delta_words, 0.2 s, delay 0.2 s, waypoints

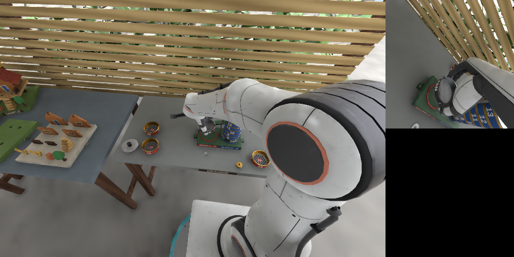R 74 617 535, 26 96 -2, 11 -1 99, 83, tips 22 12 177, 34 116 178, 9 117 178, -15 60 80, -31 59 72. Base. Camera 736, 0 77 63, 100 0 0

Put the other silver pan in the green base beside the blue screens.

R right 3 down 15 near 3 tipnear 1 cw 1 tipright 1 close 15t502529497i498486498m500485497r500500500l501500500 B500500500
